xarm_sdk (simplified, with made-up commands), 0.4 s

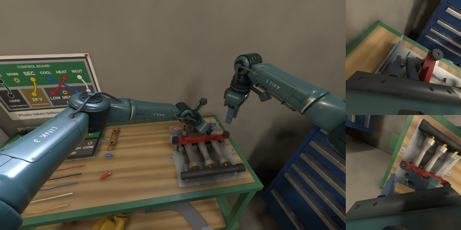R 606 -111 157, 1 0 -100, -87 50 -1, 40. L 647 -37 50, 47 -55 -69, -76 -65 1, 15. Base. Head 12 36. Camera 116 19 494, 79 18 -58, 22 -98 0
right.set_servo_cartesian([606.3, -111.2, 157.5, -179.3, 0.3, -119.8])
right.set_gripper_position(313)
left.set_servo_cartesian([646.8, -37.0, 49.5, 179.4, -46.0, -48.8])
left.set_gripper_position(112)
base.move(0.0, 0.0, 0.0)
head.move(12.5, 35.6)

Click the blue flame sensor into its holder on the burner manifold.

right.set_servo_cartesian([606.1, -111.0, 157.7, -179.2, 0.3, -119.8])
left.set_servo_cartesian([646.7, -36.0, 50.6, 178.7, -45.8, -48.4])
left.set_gripper_position(245)
base.move(-0.2, 0.2, 0.0)
head.move(12.3, 35.6)
